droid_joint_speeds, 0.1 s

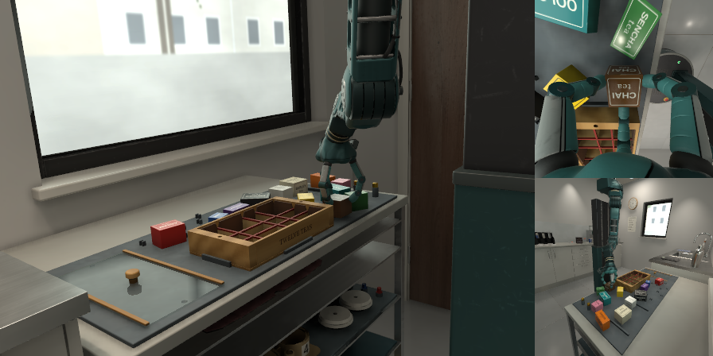R joints 53 11 77 19 -52 149, 359 -324 59, 0 0 -100, -87 49 0, 55, tips 0 -36 152, 32 18 152, -30 17 151. Torso joints 827. Base. Camera -240 656 381, 63 -75 -22, -77 -63 -6

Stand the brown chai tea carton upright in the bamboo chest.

[-0.06, -0.04, 0.57, -0.08, -0.60, 0.09, 0.73, 0.000, 0.000, 0.000, 0.000, 0.000, 0.000, 0.000, 0.000, 0.000, 0.000, 0.000, 0.000, 0.00]
